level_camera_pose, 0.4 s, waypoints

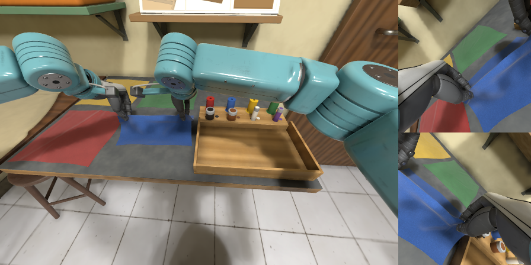R -51 281 348, 0 100 1, 0 -1 100, 0, tips 15 40 124, 21 53 125, 4 53 123. L -238 281 348, 0 100 1, -1 1 -100, 0, tips 16 -39 125, 21 -54 125, 4 -53 124. Base. Head 4 46. Camera 353, 0 72 69, 100 0 0
R487570337500600501500499600000t500500500i500500500m500500500 L441570337500600501499501400000t500500500i500500500m500500500 B500500500 E500500

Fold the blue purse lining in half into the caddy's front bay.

R487565337t500502499i500499500 L441565337t500498499i500501499
